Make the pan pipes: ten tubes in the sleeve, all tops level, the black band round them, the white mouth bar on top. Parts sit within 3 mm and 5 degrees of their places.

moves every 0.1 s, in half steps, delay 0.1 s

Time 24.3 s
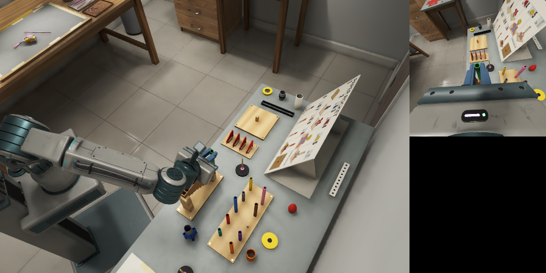C555 R487682363540557572581515443011e383618338

R475502522503500497500
R485502513
hold
hold
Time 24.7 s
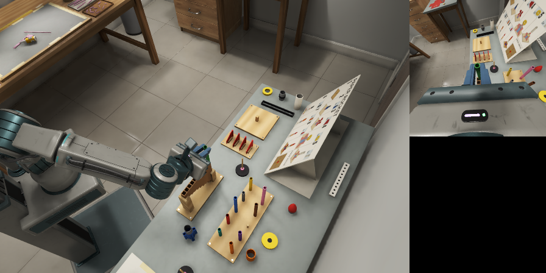C555 R482683367541555573581514443011e379615339

hold
R494504502504500501500
R490508503509500502500
R492510500
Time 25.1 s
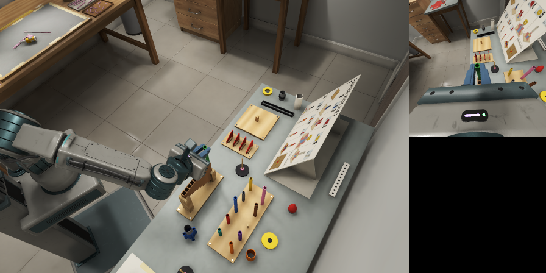C555 R482683367541554574581516444011e379615339

R497510497504500501500
R499508498
R501506498
R501504496
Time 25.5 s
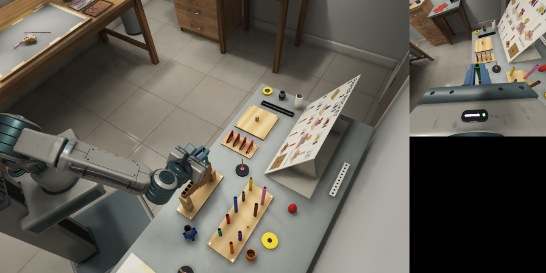C555 R481685367541552575581518444011e380616337

R500504494
R500502500
R500502506496500499500
R499502511491500498500
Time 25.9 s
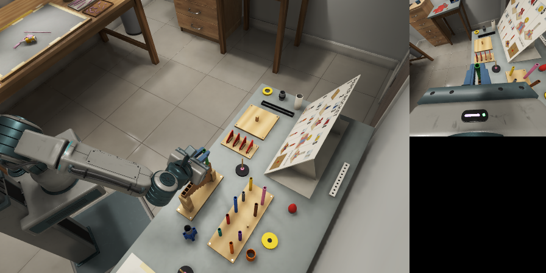C555 R481686366541552575581518444011e380617337

R498502509489500499500
R496502516485500498500
R497504524482500497500
R497500520487500498500
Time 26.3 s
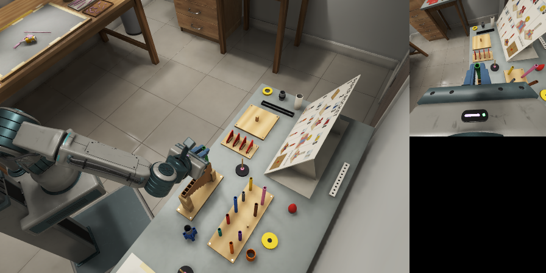C555 R481686369541558570581511443011e379614340

hold
R500500500
hold
hold
hold
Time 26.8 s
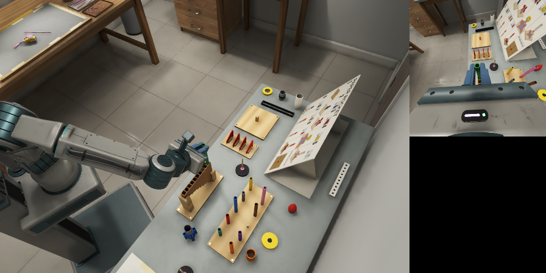C555 R480686371542560568581509442011e378612343

R498506513489500497500
R495516526478500496500
R495536526480500497500e498494515
R498558513
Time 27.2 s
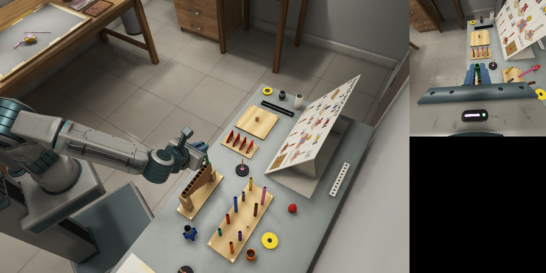C555 R480688374543565563581503442011e377611346

R502574501498500501500
R501576502
R499578502
R499576498
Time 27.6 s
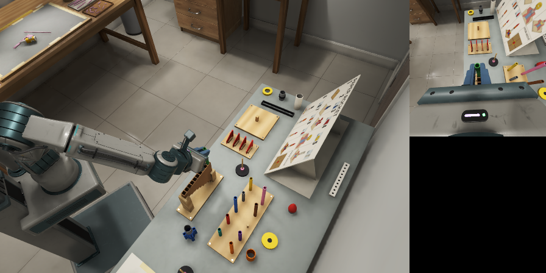C555 R480702376543567560582500442011e381614343

R501560498
R500542500
R498520501
hold
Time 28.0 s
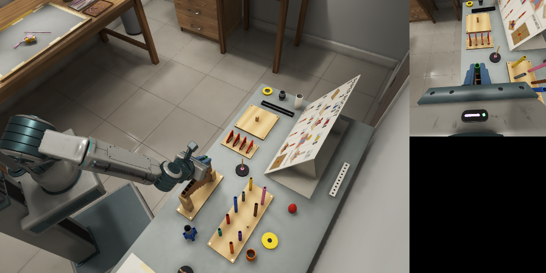C555 R480715376543567560582500442011e386620339

R500500500
hold
R500500500500500500513
hold
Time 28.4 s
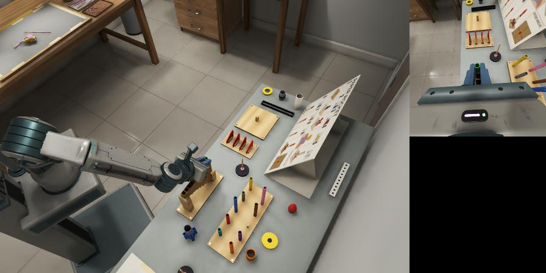C555 R480716375543567560581500442011e387621338

hold
hold
R499496498
R490478488
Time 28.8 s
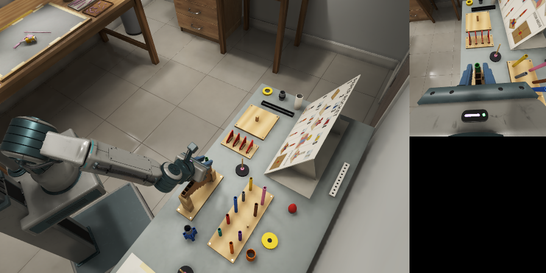C555 R480716375543567560581500442024e387621338

R484456473
R488444458500504500500
R505446446500508500500
R544476445500514500500e506508492
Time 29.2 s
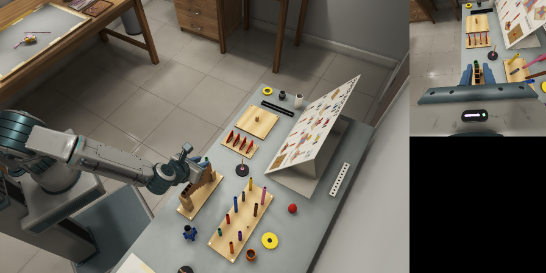C555 R478707369544567559580500440024e382616340

R579508450498518501500e539534484
R597528455499522502500
R599528454500522500500
R597526453500522500500
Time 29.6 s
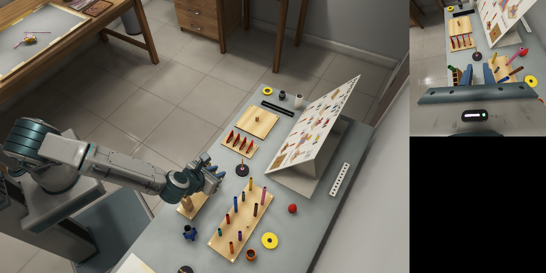C555 R494708358551568553572501430024e388621338

R598526451498522501500
R597526455498524501500
R591524457498522501500
R571520465498516499500
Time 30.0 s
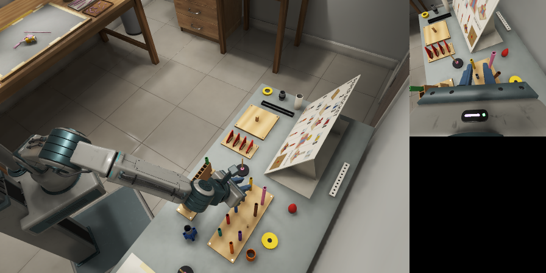C555 R514713348558569544560501420024e401634339

R548514478499512498500
R524506489
hold
hold
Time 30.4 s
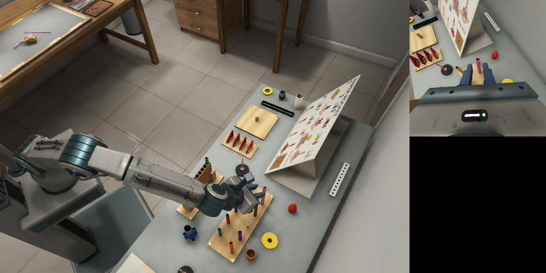C555 R523716344561569539554500416024e408643340

hold
R510512507
R521524515
R526530517
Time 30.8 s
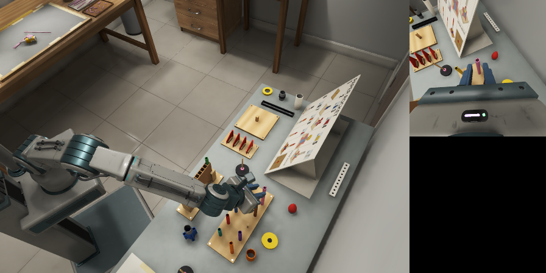C555 R525717345561569539554500416024e409644341

R523524514
R512514507
hold
hold
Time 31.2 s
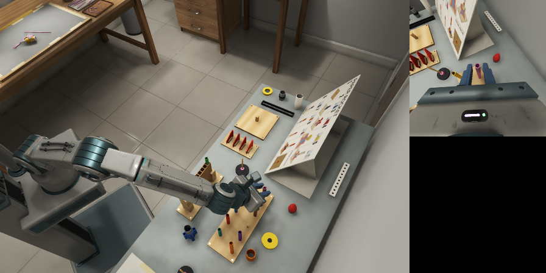C555 R529722348561569539554500416024e413649342

R498498501500500500493
R501500502
R500500500500500500493
hold
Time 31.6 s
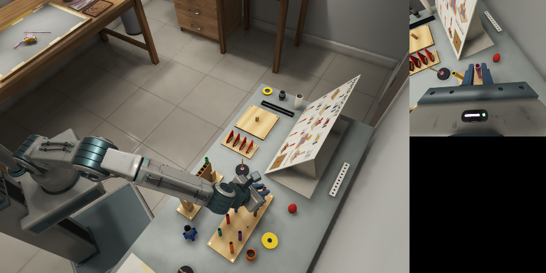C555 R529722348561569539554500416011e413649342

R500500500500500500496
hold
R500500500500500500496
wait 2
R500474500
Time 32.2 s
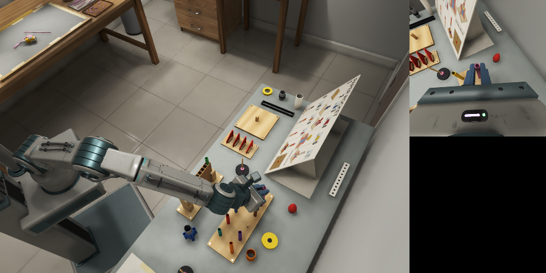C555 R529722347561569539554500416011e413649342

R498446501
R489420505500498500500
R477412507502496499500
R450422513506488500500
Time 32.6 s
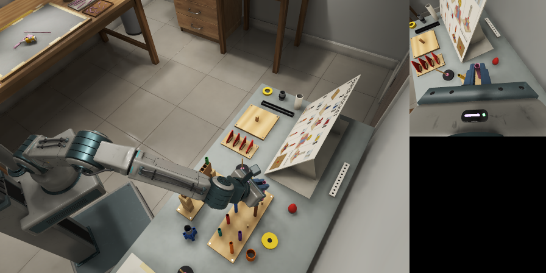C555 R527709348561568540555500416011e411644344

R423440521511480501500
R407450525513476500500
R404452528515476500500
R404452528515476500500e437450477
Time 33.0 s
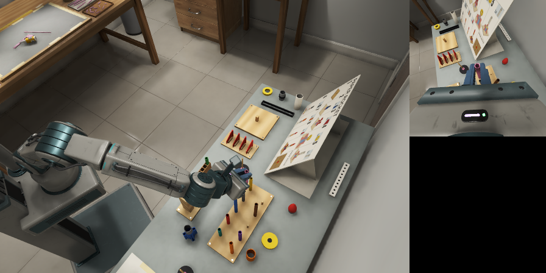C555 R511697352555565552565506424011e400631341

R404454528513476500500e438454481
R403454526513476500500
R408458529513478500500
R427474530511482501500
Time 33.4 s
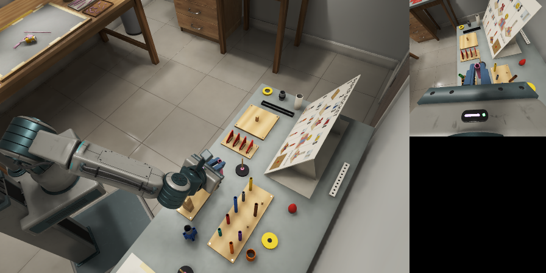C555 R491687358545559566577512437011e386620338

R446494530506488500500
R465510529
R478514525
R489510514
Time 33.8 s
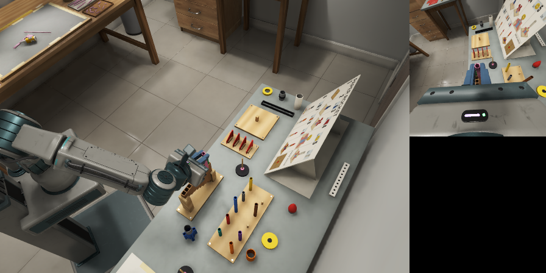C555 R480686364541557572581514443011e379615339

R497504505501498502500
hold
R502500499500500500500
R500500500
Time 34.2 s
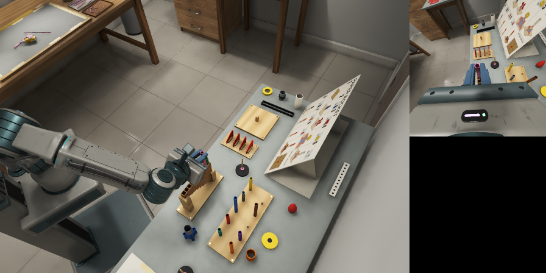C555 R479687365540557572581515444011e379615340

R496506507
R493512512
R495512510
R499510502
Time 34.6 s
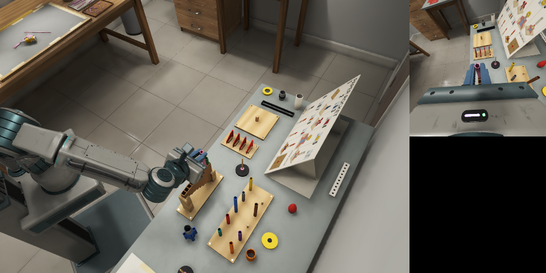C555 R479688367540557572581515443011e379614340

R501508498
R501506498
R500504506491500498500
R497504518482500497500
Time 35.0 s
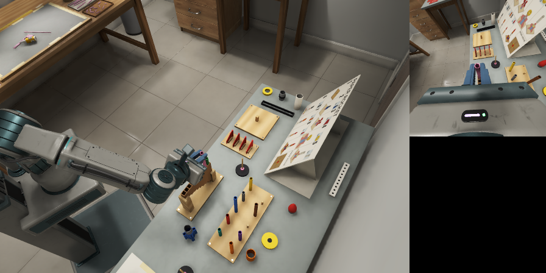C555 R479690366540557572581514443011e379615339

R497502518
R500500508494500500500
R501500498
hold
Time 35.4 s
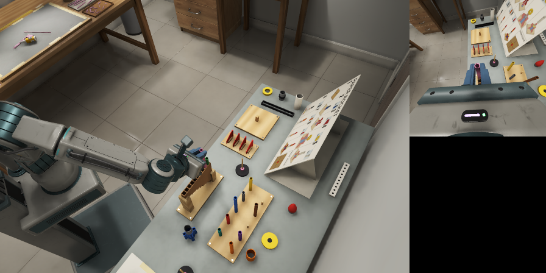C555 R479690369541562567581509442011e378613343

hold
hold
R498510515489500497500
R495524526478500496500
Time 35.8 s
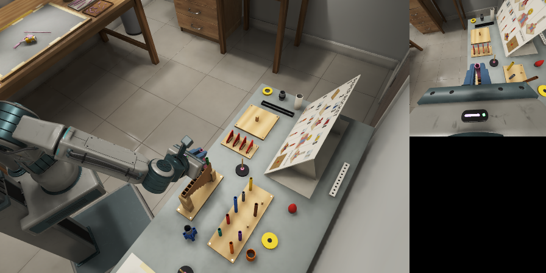C555 R478691369541563566581508442011e378613343

R495550524480500497500
R498572509491500498500
R502586499
R500584500
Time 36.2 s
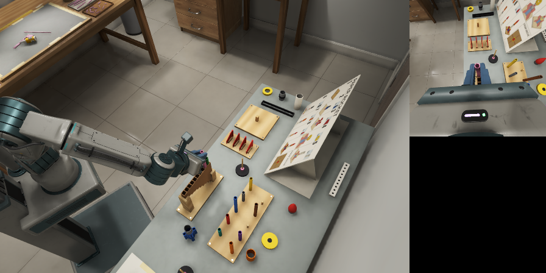C555 R478703373542569559581500442011e380612346

R498568501
R500550500e517524474
R500526500
hold
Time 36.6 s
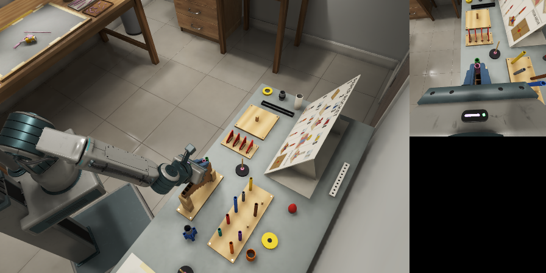C555 R478716373542569559581500442011e385619340

hold
R500500500500500500513
hold
hold
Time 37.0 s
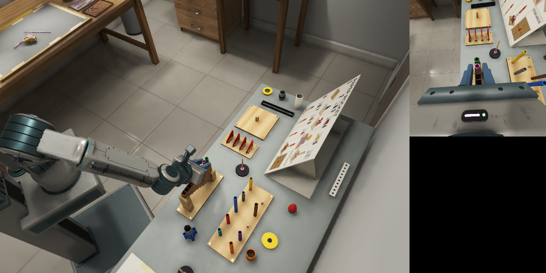C555 R478716373542569559581500442024e386619339

hold
R497496497
R490476486
R481454472
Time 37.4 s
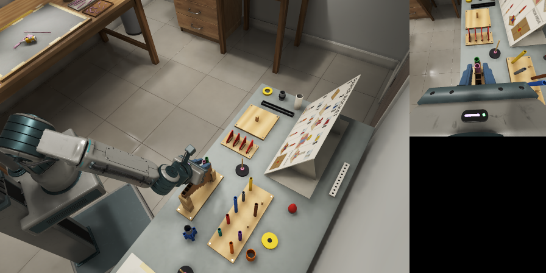C555 R477715372542569559581500442024e385619339

R482432459500504500500
R493430448500508500500
R525456434500518500500
R555494425500528500500
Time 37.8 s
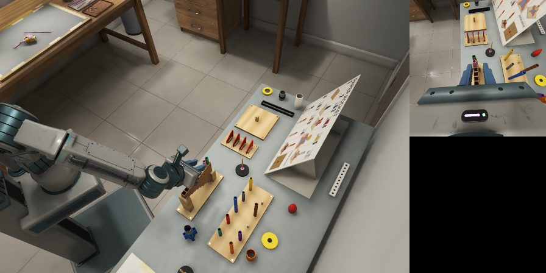C555 R475702363545569557579500438024e378613342

R570532427500530500500
R570556432502530499500
R566568433502530499500
R559568439499528498500
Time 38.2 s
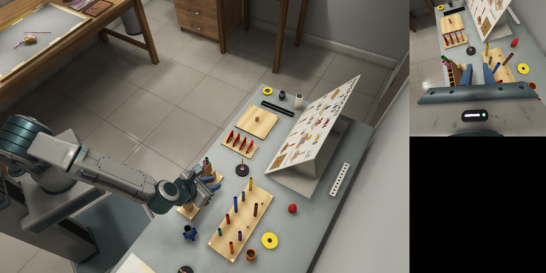C555 R489709347556568547564501423024e384619338

R547554453499520498500
R530536468499514498500e521534479
R516518483500508500500e509518487
R505506494
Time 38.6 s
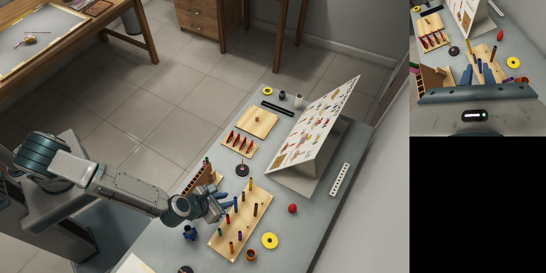C555 R498720338562568539553500415024e392628333

hold
hold
R510512507
R522524512
R527530515
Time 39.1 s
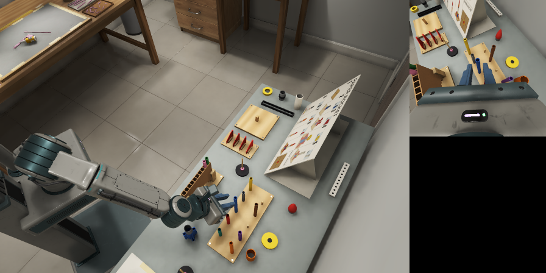C555 R499721339562568538552500415024e393630332

R522526512
R513514509
hold
hold
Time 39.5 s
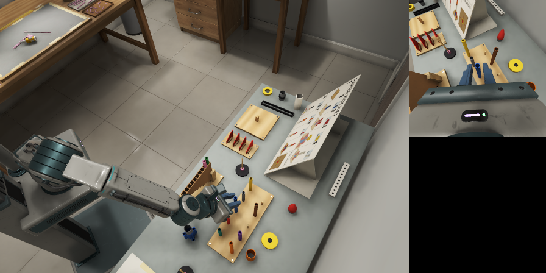C555 R504726341562568539552500415024e397634332

R498498501500500500493
R500500500
R500500500500500500493
hold
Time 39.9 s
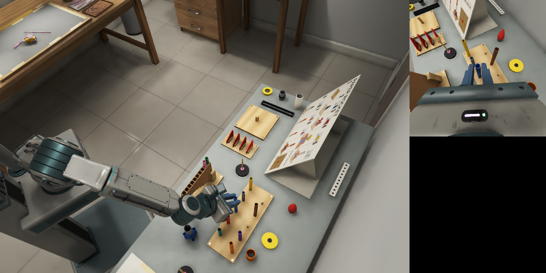C555 R504726341562568539552500415017e397634332

R500500500500500500496
hold
R500500500500500500496
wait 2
R500474500
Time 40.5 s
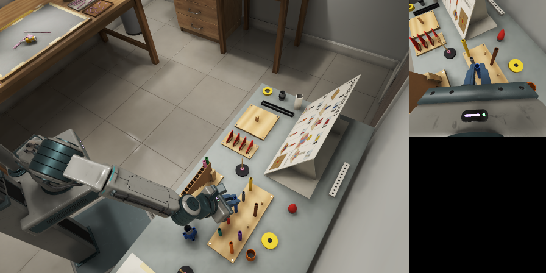C555 R504726341562568539552500415011e397634332

R498446501
R493422504500498500500
R486414510502494499500
R469418524508484500500
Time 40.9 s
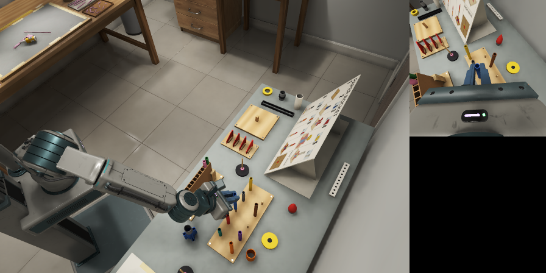C555 R503716342562568539553500415011e395629336

R450426537515474500500
R440434543516470499500
R436438544516468499500
R436440546516468499500
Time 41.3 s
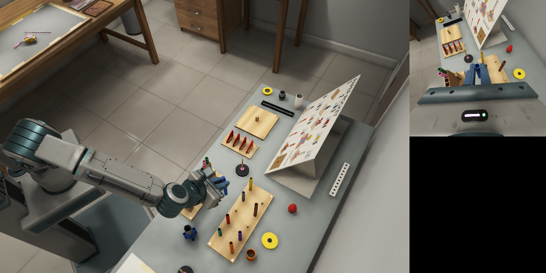C555 R494700348555564553565507424011e387621337

R438444545516470499500
R448462542513476500500
R457486540508484500500
R472506533e487492498
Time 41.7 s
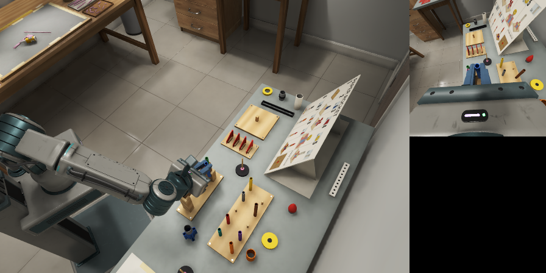C555 R481689357543557570579514440011e380616338

R483514526
R492510515
R497504505
hold
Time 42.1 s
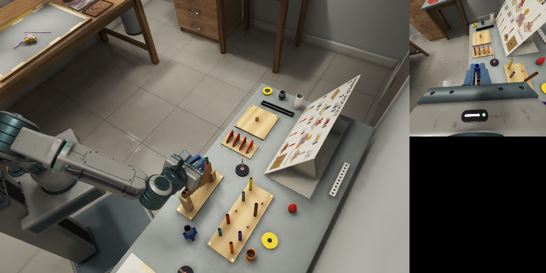C555 R477691363541556572581514443011e378615338

hold
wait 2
R496506507
R494510514
R495510512
